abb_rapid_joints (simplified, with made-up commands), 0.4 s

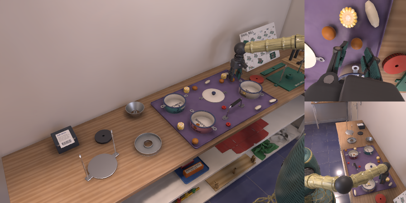R joints 142 46 22 89 -54 -70 45, 774 -488 58, -1 0 -100, -48 -88 1, 50. Torso joints 499. Base. Camera 134 975 1087, 55 -53 -65, -71 -71 -3
MoveAbsJ [141.7,45.5,22.3,89.2,-53.7,-69.8,44.7], v10, fine, tool0;
g_MoveTo 50.1;
Set_torso [498.6];
Set_base [0.0,0.0,0.0];

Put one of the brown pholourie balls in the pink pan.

MoveAbsJ [139.9,46.0,22.3,89.9,-54.9,-67.6,45.4], v80, fine, tool0;
Set_base [0.1,0.0,0.0];
